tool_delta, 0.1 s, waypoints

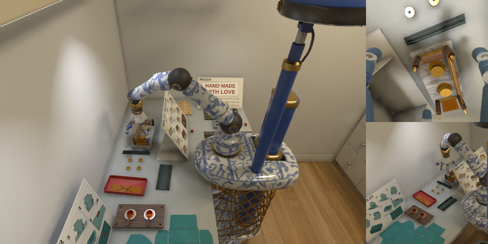R -237 849 981, 2 100 6, -60 -3 80, 142, tips 0 -82 146, 71 41 146, -71 41 146. Base. Camera 993, 1 62 78, 100 -1 0

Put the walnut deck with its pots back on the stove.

R531457496501500514500t500499500i500500500m500500500 B500500500
